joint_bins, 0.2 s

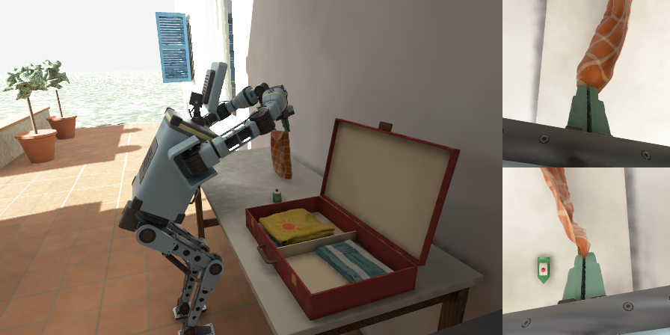R joints 145 5 -86 60 95 -99 -34, 605 -13 1129, 27 0 -96, 96 0 27, 2. L joints 139 33 -77 78 90 -105 -44, 604 218 1127, 26 1 -96, -96 -1 -26, 2. Torso joints 359. Base. Camera -117 -1568 1480, 30 90 -31, 95 -32 -3

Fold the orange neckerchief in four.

128 127 128 127 128 128 128 1 128 129 128 128 128 128 128 0 128 127 155 128
